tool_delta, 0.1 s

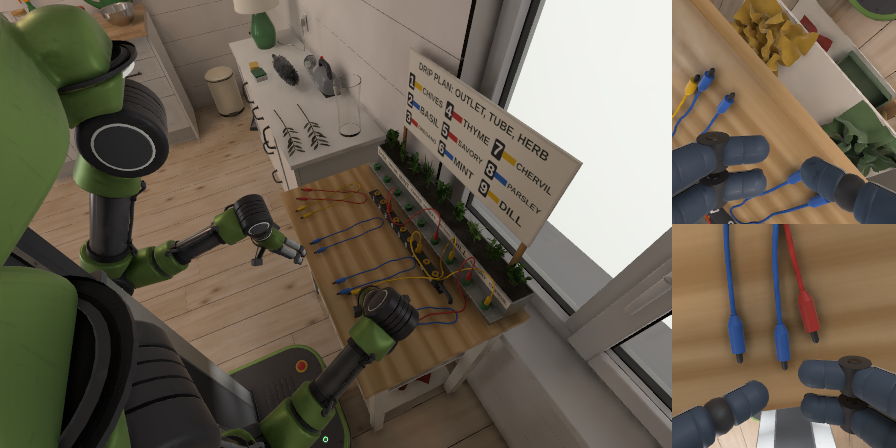R 16 790 314, -7 100 -2, 31 0 -95, 17, tips 0 -18 129, 12 17 130, -12 17 131. L -184 765 517, 49 87 -3, -76 44 47, 18, tips 0 18 129, 12 -17 131, -12 -17 131. Base. Camera 1608, -7 77 64, 100 9 0

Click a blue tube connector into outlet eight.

R502500505500500500501t500500500i500500500m500500500 L500500500500500500501t500500500i500500500m500499500
